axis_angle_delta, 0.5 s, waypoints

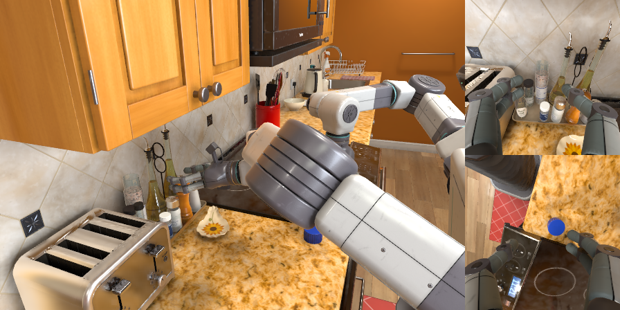R 371 -230 159, 0 0 -100, 92 39 0, 78, tips 0 -48 145, 12 47 146, -12 46 146. L 738 -52 234, 98 3 -21, 3 -100 0, 61, tips 0 40 145, 12 -38 147, -12 -38 147. Camera 282 602 610, 39 -84 -38, -91 -41 -4

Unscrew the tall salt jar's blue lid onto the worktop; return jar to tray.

done
